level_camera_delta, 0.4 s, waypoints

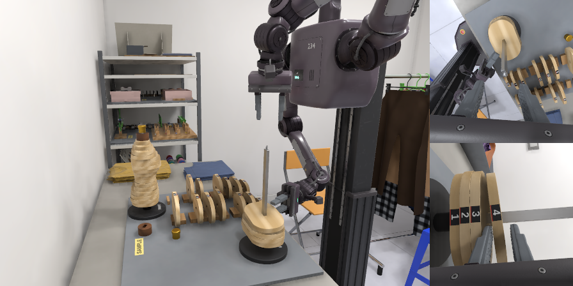R 200 438 904, -72 1 -70, 0 -100 -1, 25. L 154 112 815, 7 97 23, -96 0 28, 49. Base. Camera 580, 0 23 97, 100 0 0

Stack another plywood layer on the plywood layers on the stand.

R503498541503494487499 L501500501500500500500 B500500500
